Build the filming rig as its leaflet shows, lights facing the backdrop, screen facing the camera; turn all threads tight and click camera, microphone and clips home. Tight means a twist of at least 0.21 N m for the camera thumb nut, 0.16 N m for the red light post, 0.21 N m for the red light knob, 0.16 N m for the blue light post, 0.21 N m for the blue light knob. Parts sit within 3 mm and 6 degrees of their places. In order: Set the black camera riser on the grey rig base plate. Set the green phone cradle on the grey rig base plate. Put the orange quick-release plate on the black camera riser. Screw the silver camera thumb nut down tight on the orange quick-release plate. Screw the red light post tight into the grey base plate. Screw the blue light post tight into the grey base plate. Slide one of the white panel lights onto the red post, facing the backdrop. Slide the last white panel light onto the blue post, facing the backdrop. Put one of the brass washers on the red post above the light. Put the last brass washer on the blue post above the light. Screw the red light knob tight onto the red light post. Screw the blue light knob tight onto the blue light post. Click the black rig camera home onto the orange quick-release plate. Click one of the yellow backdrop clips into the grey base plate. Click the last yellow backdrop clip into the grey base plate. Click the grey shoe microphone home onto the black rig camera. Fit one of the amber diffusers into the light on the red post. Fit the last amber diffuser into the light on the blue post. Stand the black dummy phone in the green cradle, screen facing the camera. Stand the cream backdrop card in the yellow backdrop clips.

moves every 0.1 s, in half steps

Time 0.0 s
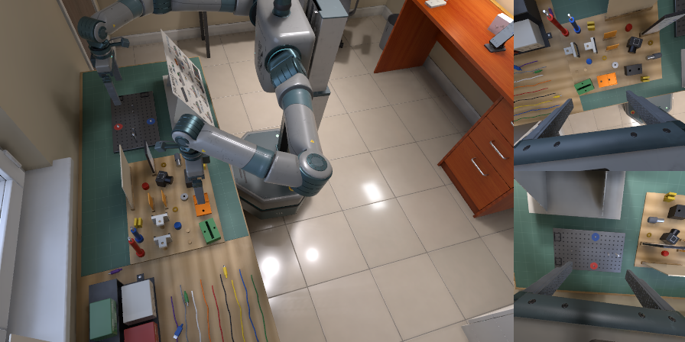C557 R375733489500600500520500402128e412678565 L465731385500600500480500598128e546682369

R502498504 L502498501
R502492504 L503492502
R502480504e503484492 L502478504e496478499
R502460501e503468492 L502460504e496464499
R503444502e502450491 L500442503e494446501
R503436502e503444492 L503436502e496442499
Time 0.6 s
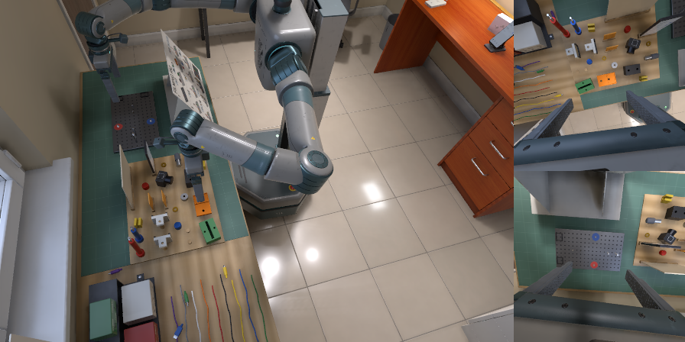C557 R375729489500600500520500402128e412673565 L464727385500600500480500598128e546678369

R502438504e503442492 L502436501e496438499
R500440503e503446492 L500440503e497440500
R502448501e503450492 L500448503e497444500
R503460502e500458493 L502458504e498452499
R503476502 Le500466500
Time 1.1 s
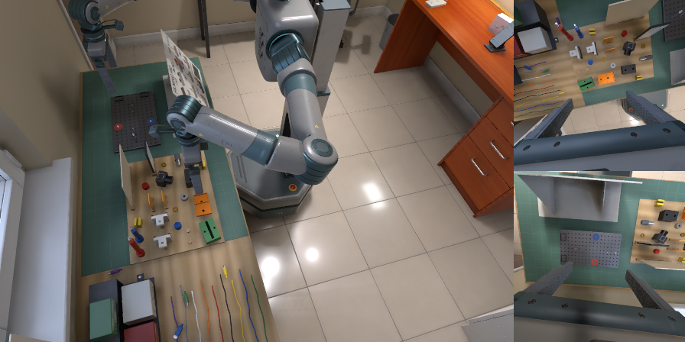C557 R375716489500600500520500402128e413662565 L464714385500600500480500598128e546666369

hold
hold
hold
hold
hold
E503500
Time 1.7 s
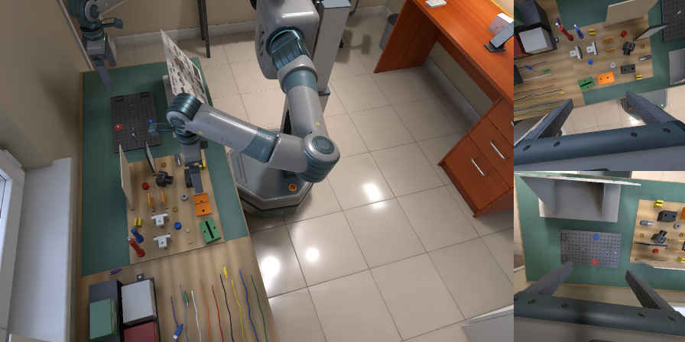C557 R375715489500600500520500402128e412660565 L465713385500600500480500598128e546664369

E518498
E546494
E581489
E612485
E634482
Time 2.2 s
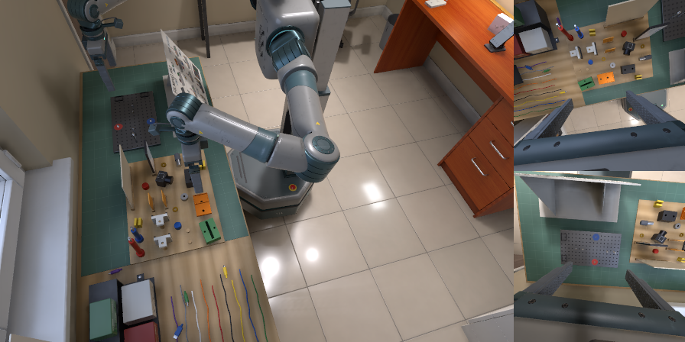C557 R375715489500600500520500402128e412660565 L465713385500600500480500598128e546664369

E643481
E640482
E623484
E595488
E559492
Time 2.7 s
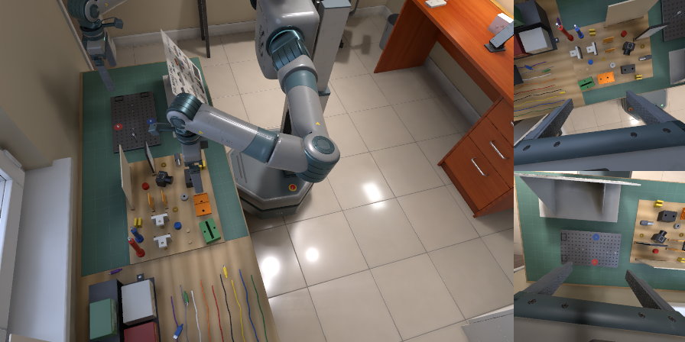C557 R375715489500600500520500402128e412660565 L465713385500600500480500598128e546664369

hold
hold
hold
hold
hold
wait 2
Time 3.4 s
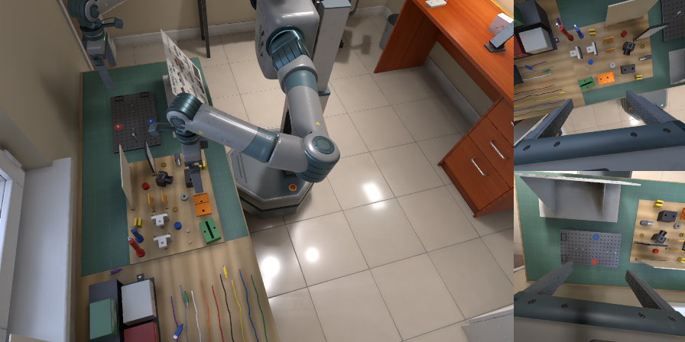C557 R375715489500600500520500402128e412660565 L465713385500600500480500598128e546664369

B500503508
B498510522
B497517538
B496523551
B495528562
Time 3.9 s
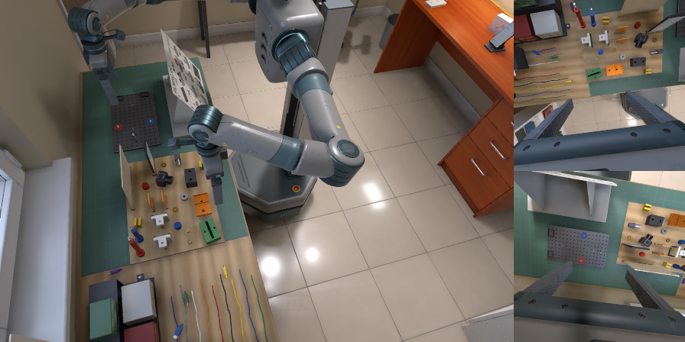C557 R380715472500600500527499404128e413660546 L478713376501600500473500596128e566664364

B494531568
B493531569
B493529567
B494526560
B496521549
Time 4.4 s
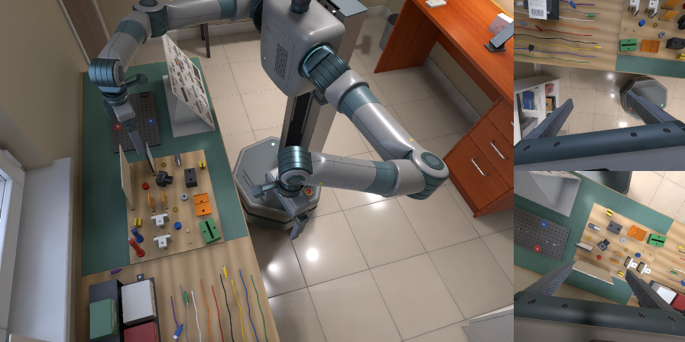C557 R413715415500600500552500415128e422660499 L533713348500600500448500585128e615664360

B498515535
B499508519
hold
hold
hold
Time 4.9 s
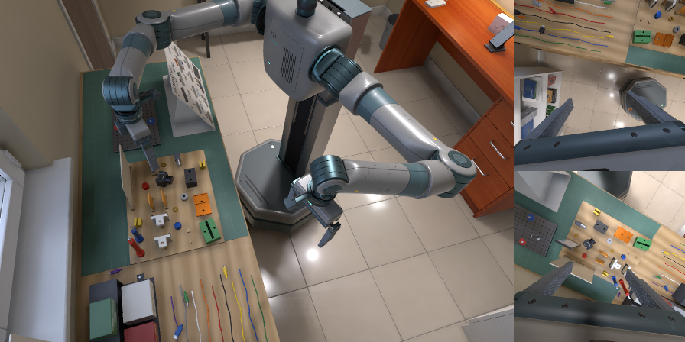C557 R422715403500600500557500418128e426660487 L546713344500600500442500582128e627663361

hold
hold
hold
hold
hold
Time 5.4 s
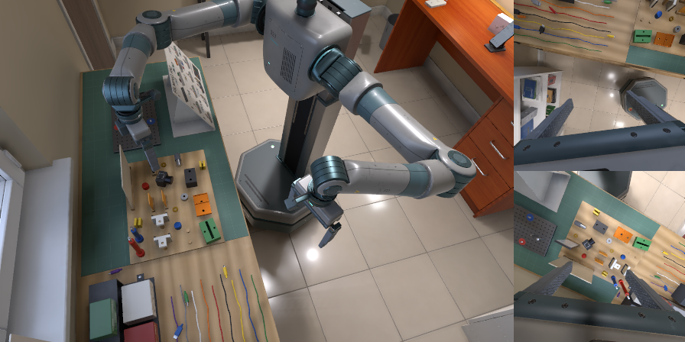C557 R423715402500600500557500418128e426660487 L547713343500600500442500582128e628664361

hold
hold
hold
hold
R499498506
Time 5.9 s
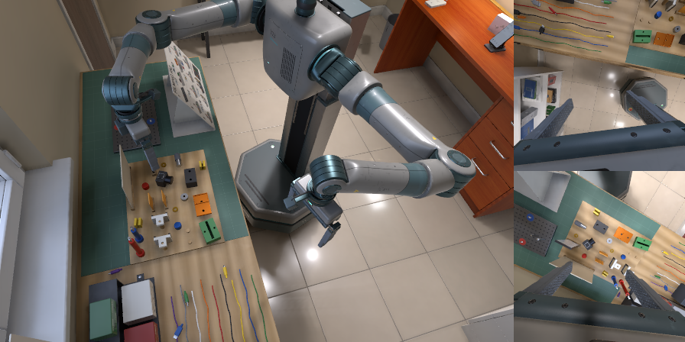C557 R422715403500600500557500418128e426660487 L546713343500600500442500582128e627664361

R495498511 B501501502
R493498519500502500500 B501502504
R491498522500504500500 B502503506
R488498530500504500500 B502503508
R484498537500504500500 B503504510
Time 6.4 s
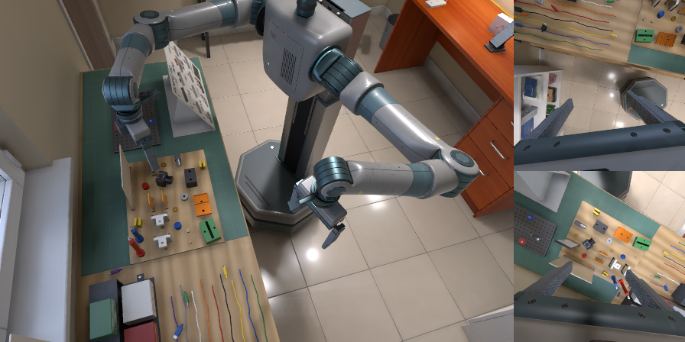C557 R422715402500600500557500418128e424660487 L549713342500600500441500581128e630664361

R478498545500506500500 B504505511
R476498551500506500500 B505507513
R472498556500508500500 B505507515
R470498562500508500500 B505507517
R469496569500508500500 B505508518
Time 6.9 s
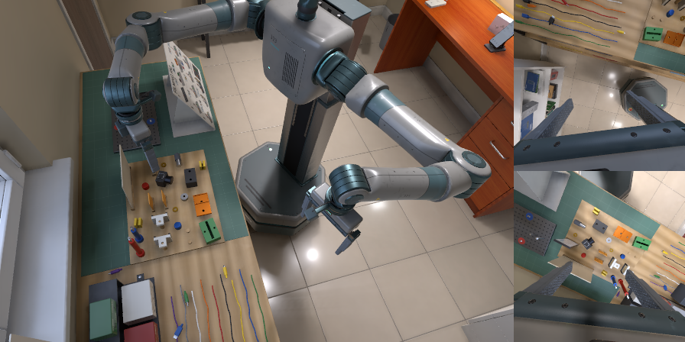C557 R423715401500600500558500418128e418661486 L558713337500600500437500578128e638664361

R465498576500510500500 B506509519
R462498579501510498500 B506510520
R458498581501510498500 B507510521
R457498583501510498500 B507510522
R456498588500512500500 B507510523
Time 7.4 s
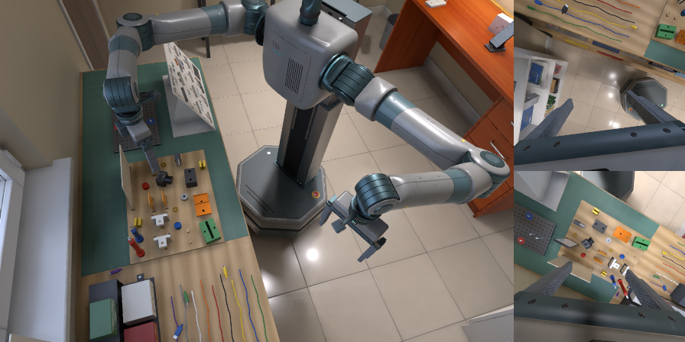C557 R423715401500600500558500419128e411662484 L572713332500600500431500573128e650664361

R454498592500512500500 B507511524
R454498595500512500500 B508511524
R455498594500512500500 B508511524
R452500595501512499500 B507511525
R452498595501512499500 B507511525
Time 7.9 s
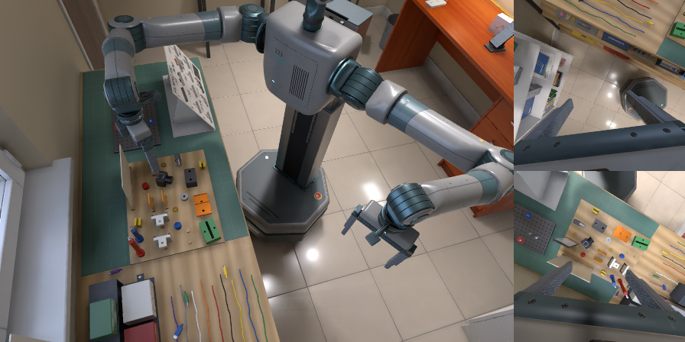C557 R423715401500600499558500419128e404663483 L588713327500600500425500566128e664664363

R454498596501512499500 B508511524
R454498594500512500500 B508511524
R454500591500512500500 B507511524
R455500588500512500500 B507511523
R459498588502512499500 B507510522
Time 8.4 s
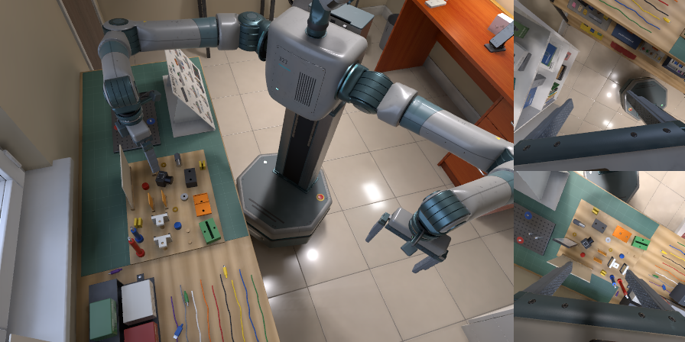C557 R423715401500600499558499419128e400665482 L605713323500600500419500559128e677664366

R459498583502512499500 B507510521
R458498579502510499500e483498575 B506509520
R462498575500510500500 B506509518
R466498571500508500500 B505508517
R468498565500508500500 B505507516
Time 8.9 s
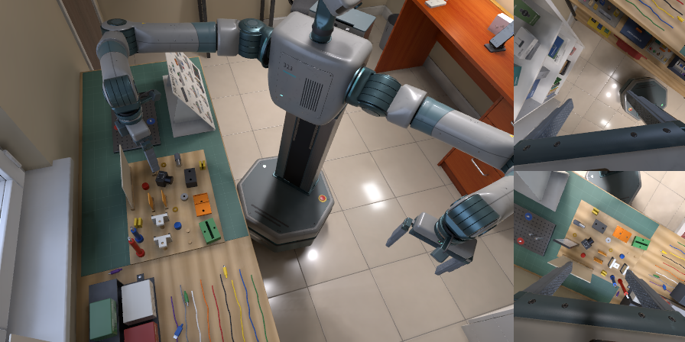C557 R423715401500600499557499418128e399665482 L619713321500600500415500553128e688664369

R470498558501508502500 B504506515
R473500553 B504506513
R477500545502506499500 B504505511
R480498539 B503504509
R485498531500504500500 B502503507
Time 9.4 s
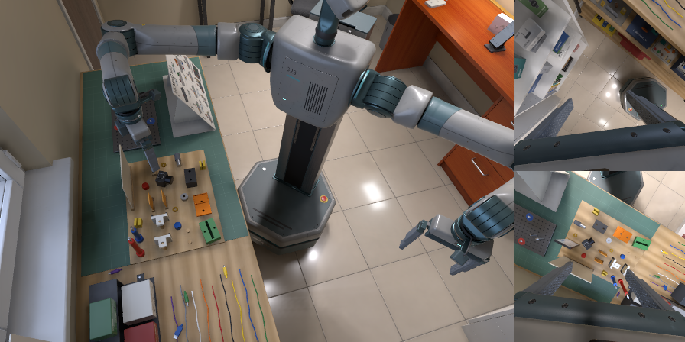C557 R422715402500600500557500418128e398666481 L628713321500600500413500549128e694664371

R487498525500504500500 B502503505
R492498517 B501502504
R495500510
hold
hold
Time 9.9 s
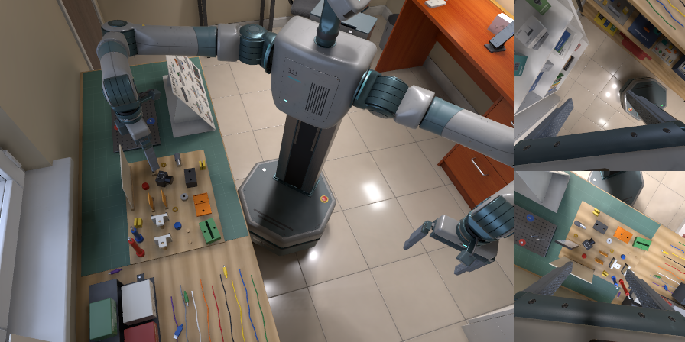C557 R422715403500600500557500418128e399667482 L631713321500600500412500548128e696664372

hold
hold
hold
E499500
E491501
E473502
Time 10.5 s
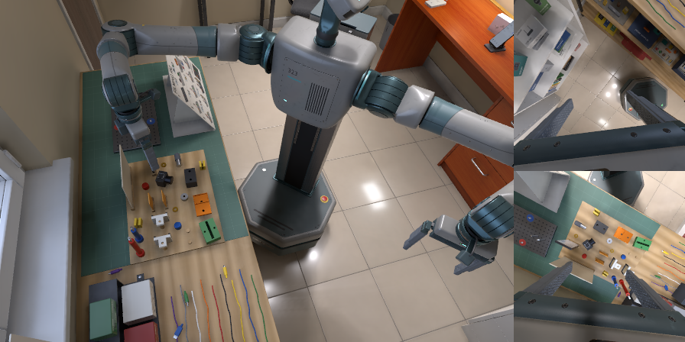C557 R422715403500600500557500418128e399667482 L631713321500600500412500548128e696664372

E449504
E422505
E397507
E374508
E355509
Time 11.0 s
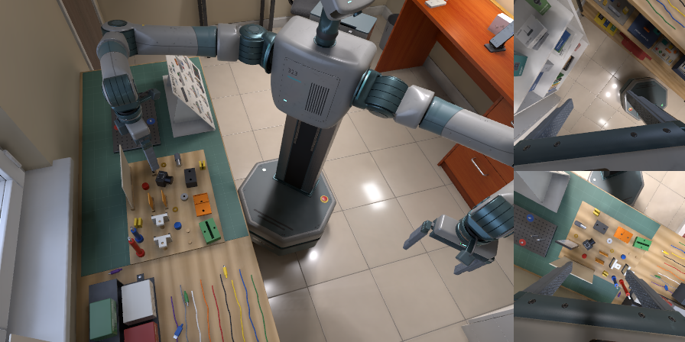C557 R422715403500600500557500418128e399667482 L631713321500600500412500548128e696664372

E339510
E328511
E322511
E321511
E325511
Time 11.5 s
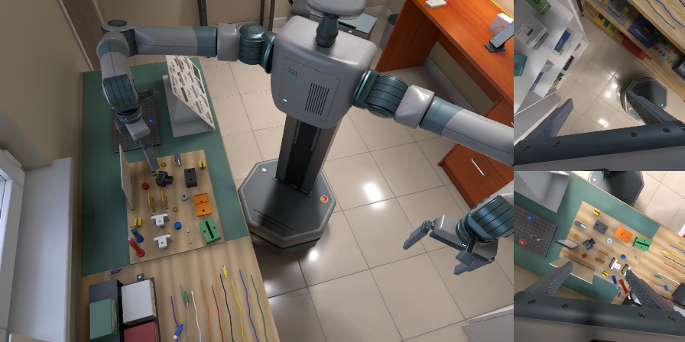C557 R422715403500600500557500418128e399667482 L630713321500600500412500548128e696664372

E334511
E348510
E365509
E387507
E412506
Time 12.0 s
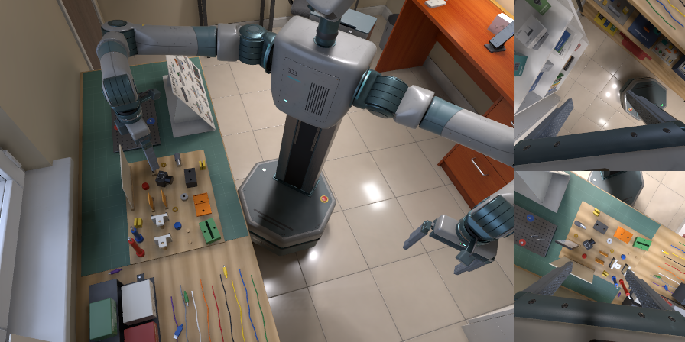C557 R422715403500600500557500418128e399667482 L630713321500600500412500548128e696664372

E439504
hold
hold
hold
hold
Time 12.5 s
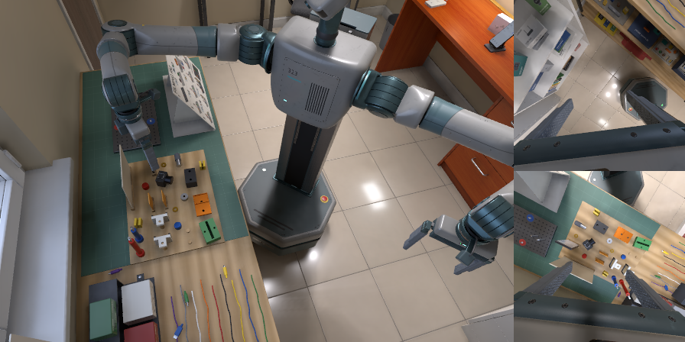C557 R422715403500600500557500418128e399667482 L631713321500600500412500548128e696664372

hold
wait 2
R508504510500504500460
R516514518500508500500
R530544530500514500500
R540576538500518500500
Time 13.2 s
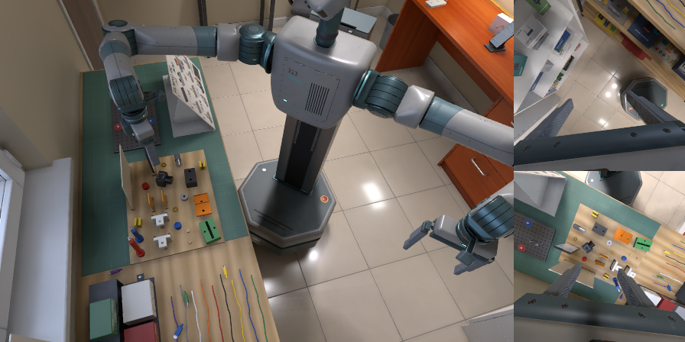C557 R425719406500600500552500415088e398668484 L631713321500600500412500548128e696664372

R549606545500522500500
R554622548500524500500
R558630551500524500500
R557632553498526500500e499550529
R557632553498526500500e501548523
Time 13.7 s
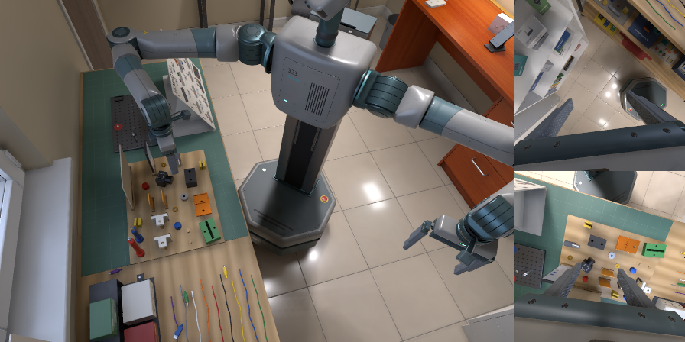C557 R437746415499600500536500407088e398678490 L630713321500600500412500548128e696664372

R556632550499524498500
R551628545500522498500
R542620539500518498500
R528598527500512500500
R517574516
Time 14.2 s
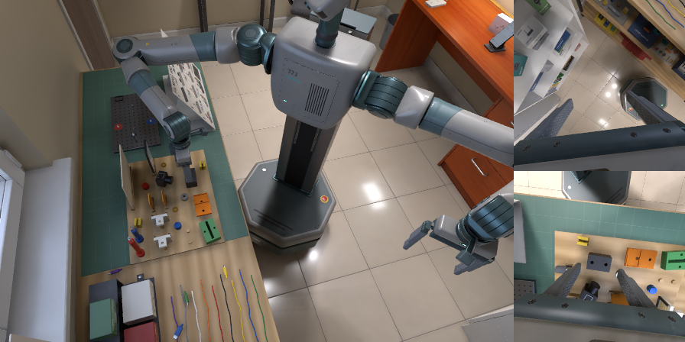C557 R446771423500600500523500403088e399690492 L630713321500600500412500548128e696664372

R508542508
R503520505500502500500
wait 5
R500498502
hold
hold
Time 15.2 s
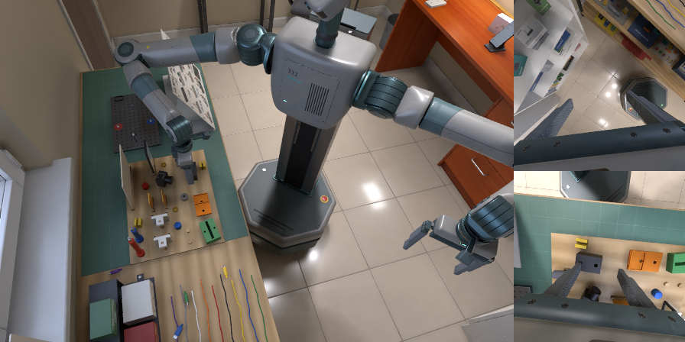C557 R447775424500600500522500402088e399693492 L631713321500600500412500548128e696664372

R499488506
R499480512
R497480528498502500500
R498490543498506500500
R498506545
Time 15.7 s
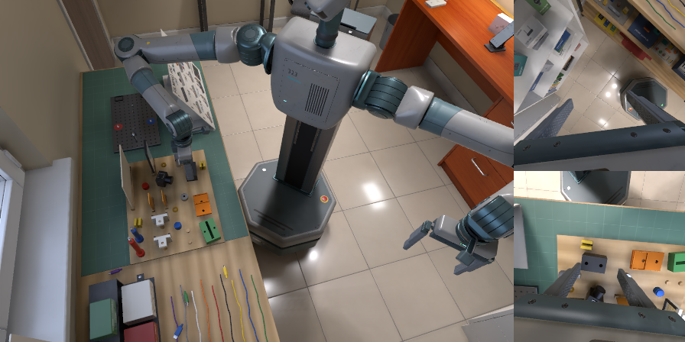C557 R447773428500600500520500402088e399691496 L631713321500600500412500548128e696664372

R498516534500504500500
R498516518
hold
hold
hold
hold
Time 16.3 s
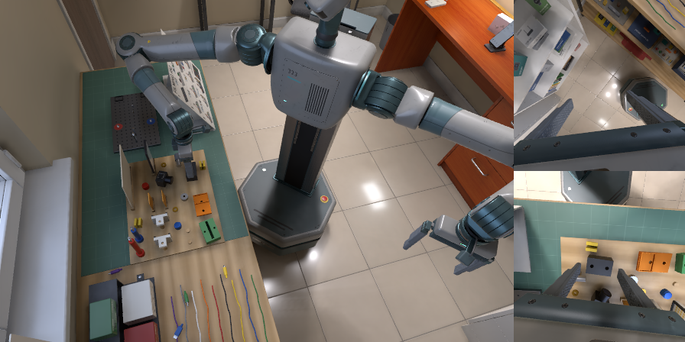C557 R446775431500600500519500402088e399692500 L630713321500600500412500548128e696664372

R501510502
R501522502
R501538502
R500548502e502512492
R500546502e504516491
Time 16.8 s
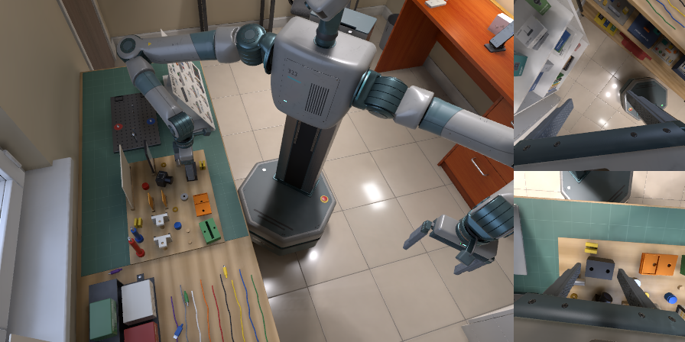C557 R447780431500600500519500402088e399694499 L630713321500600500412500548128e696664372

R500538502e501510494
R501524502e503514495
Re501504494
hold
hold
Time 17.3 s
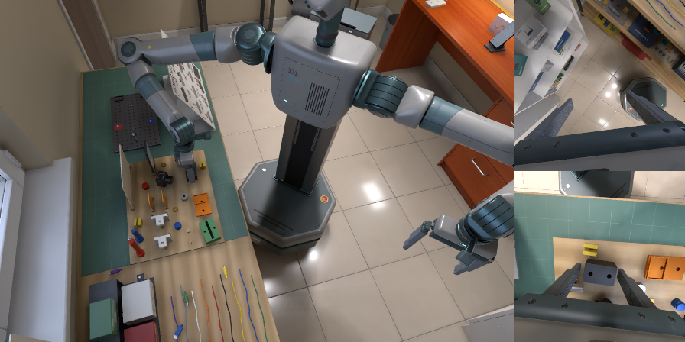C557 R447786432500600500519500402088e400695498 L630713321500600500412500548128e696664372

hold
R500498502500500500460
R500498502500500500460
R500498502500500500460
R500498500500500500490
R500496500500500500490
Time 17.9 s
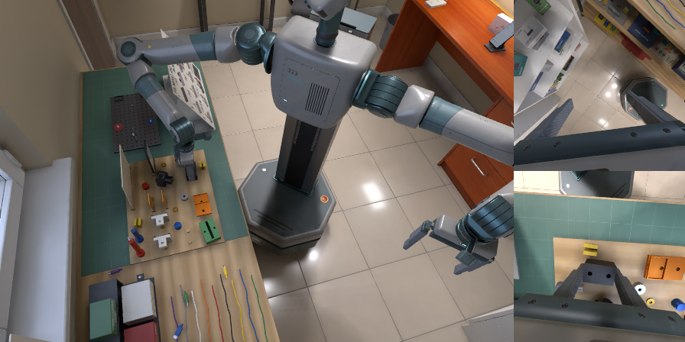C557 R447786432500600500519500402067e400695498 L630713321500600500412500548128e696664372

R500480500500500500490
R500460502
R500426502
R499398504
R494374507
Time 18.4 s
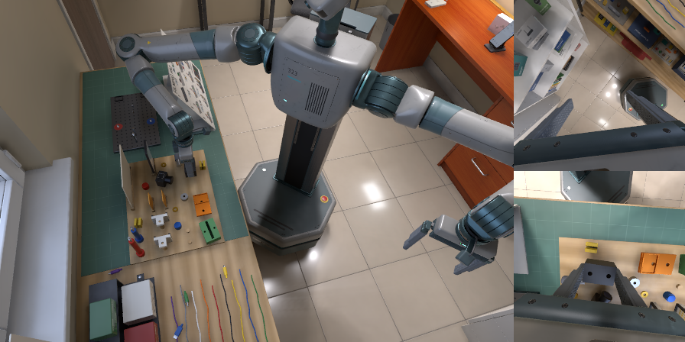C557 R446778431500600500519500402067e399691500 L630713321500600500412500548128e696664372

R482362514
R458368529
R431382547500498500500
R407408564500496500500
R390430575500496500500
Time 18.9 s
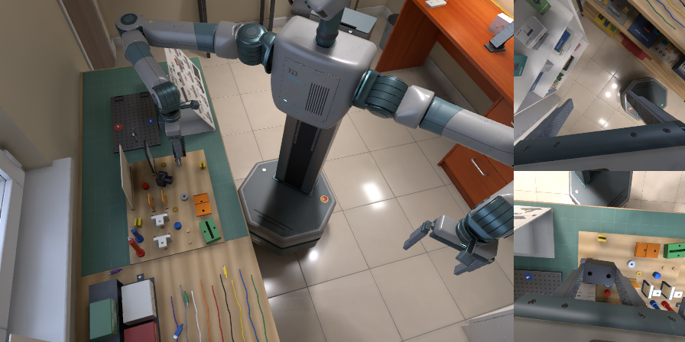C557 R439751437500600500520500402067e400679515 L631713321500600500412500548128e696664372

R380454581500496500500
R376468582500496500500
R373482583501494502500
R373490583
R373502585501496502500
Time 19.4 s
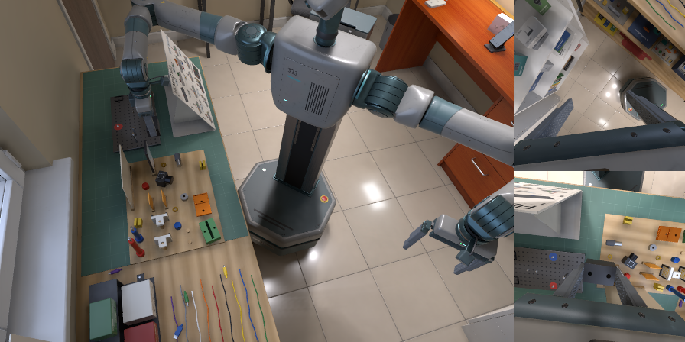C557 R413743454500600499523499403067e409674541 L630713321500600500412500548128e696664372

R373514585500496502500e533494568
R378534580500496502500e526498554
R387556576500496502500e520502536
R410580559500496502500
R436596544
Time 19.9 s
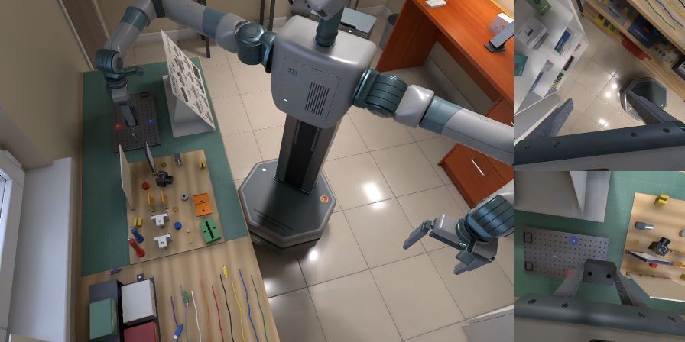C557 R386751472501600499526499404067e415673552 L630713321500600500412500548128e696664372

R465592525501498504500
R485574511
R497544503
hold
hold
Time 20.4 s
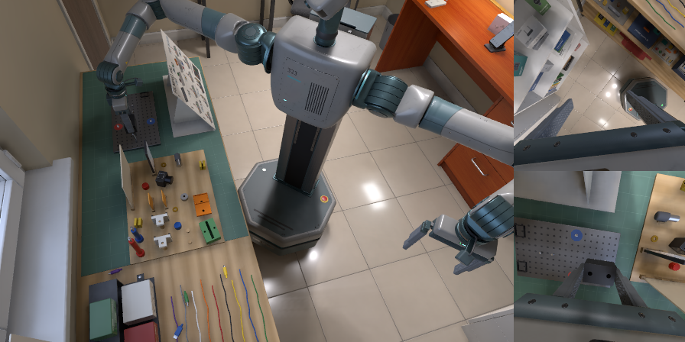C557 R381766475499600500527500404067e414674550 L630713321500600500412500548128e696664372

R502498500
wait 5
R502498500
hold
hold
R502508500
R502518500500500498500
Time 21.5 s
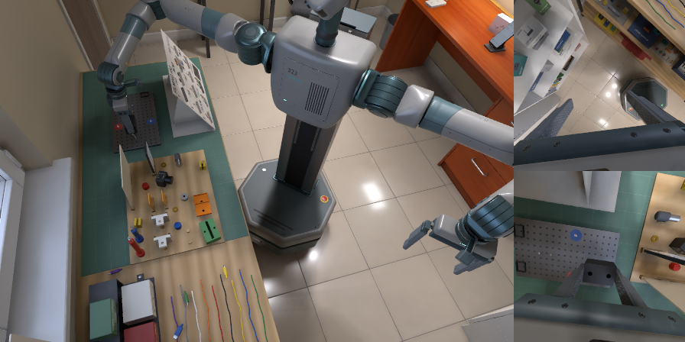C557 R381767475499600500527500404067e414674550 L630713321500600500412500548128e696664372

R502522500
R502522500
R501522502
R501522502
R502520500
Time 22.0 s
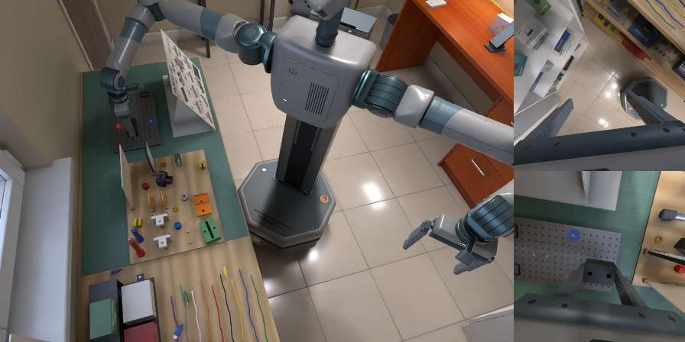C557 R381772475500600500527500404067e413674548 L630713321500600500412500548128e696664372

R502518500
hold
R502506500
hold
hold
hold
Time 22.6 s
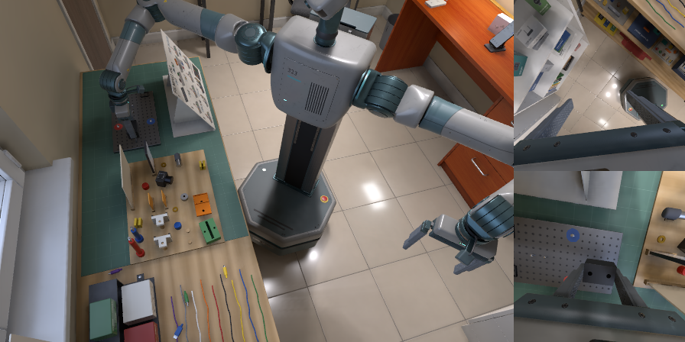C557 R381774475500600500527500404067e412675547 L630713321500600500412500548128e696664372

R502512500
R502526500
R502542500
R502548500
R502544500
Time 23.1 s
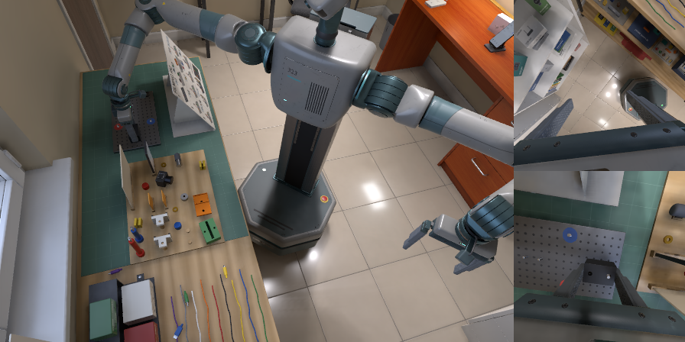C557 R381782475500600500527500404067e411676545 L630713321500600500412500548128e696664372

R502534500
R502518500
hold
hold
hold
